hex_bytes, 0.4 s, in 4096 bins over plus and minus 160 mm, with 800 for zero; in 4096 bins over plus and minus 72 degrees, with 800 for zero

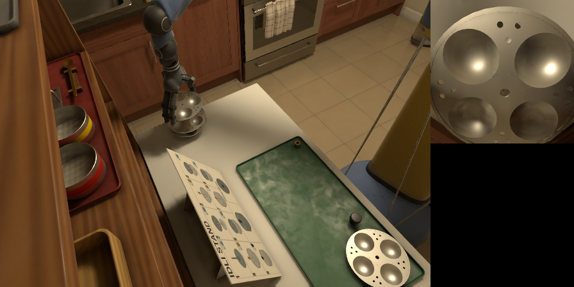R -225 770 812, -1 100 2, -45 2 -90, 152, tips 0 -91 173, 15 96 174, -15 95 174. Camera 912, -9 79 61, 99 11 0

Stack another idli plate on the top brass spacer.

80A7FD861800800800069800800800800800800800800800
